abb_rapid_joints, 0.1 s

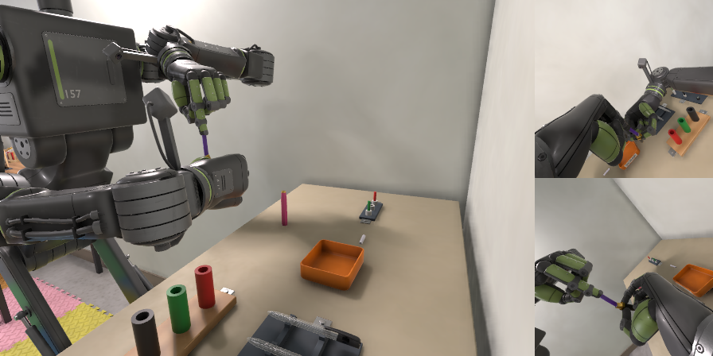R joints 40 13 -18 62 106 -98 6, 455 -44 973, -80 59 -12, 60 80 -4, 0, tips 11 37 105, 19 55 108, 6 45 63, -10 43 56, -22 41 51. L joints 84 23 -85 125 31 -84 81, 447 -45 1034, 32 -16 -94, -87 35 -35, 0, tips 21 -44 80, 17 -52 126, 6 -44 74, -10 -40 67, -23 -39 60. Torso joints 417. Base. Camera 786 -435 1087, -47 84 -27, 88 48 -4
T_ROB_R: MoveAbsJ [40.5,12.9,-17.7,62.3,105.8,-97.7,5.8], vmax, fine, tool0;
T_ROB_R: g_MoveTo 0.0;
T_ROB_R: Set_thumb [11.1,37.2,105.3];
T_ROB_R: Set_index [19.4,55.3,108.3];
T_ROB_R: Set_middle [6.5,45.2,63.1];
T_ROB_R: Set_ring [-9.8,42.9,56.1];
T_ROB_R: Set_little [-21.8,41.3,51.2];
T_ROB_L: MoveAbsJ [83.8,23.0,-84.5,125.5,30.5,-83.7,80.7], vmax, fine, tool0;
T_ROB_L: g_MoveTo 0.0;
T_ROB_L: Set_thumb [20.6,-43.7,80.4];
T_ROB_L: Set_index [16.6,-51.6,125.6];
T_ROB_L: Set_middle [6.0,-43.6,74.4];
T_ROB_L: Set_ring [-10.3,-40.4,66.7];
T_ROB_L: Set_little [-22.6,-39.1,60.2];
Set_torso [417.0];
Set_base [0.0,0.0,0.0];

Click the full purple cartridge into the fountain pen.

T_ROB_R: MoveAbsJ [40.8,14.3,-19.1,64.4,104.3,-97.3,12.0], vmax, fine, tool0;
T_ROB_R: Set_thumb [17.2,52.4,95.9];
T_ROB_R: Set_index [21.7,39.2,97.8];
T_ROB_R: Set_middle [6.5,44.5,62.8];
T_ROB_R: Set_ring [-9.9,43.1,55.8];
T_ROB_R: Set_little [-21.2,40.6,51.1];
T_ROB_L: MoveAbsJ [83.7,23.0,-84.7,125.2,30.6,-83.7,80.6], vmax, fine, tool0;
T_ROB_L: Set_thumb [20.5,-43.8,80.5];
T_ROB_L: Set_index [15.5,-55.2,126.1];
T_ROB_L: Set_middle [6.0,-44.0,74.6];
T_ROB_L: Set_ring [-10.3,-40.4,66.6];
T_ROB_L: Set_little [-22.3,-38.6,60.6];
Set_base [0.0,0.1,0.0];
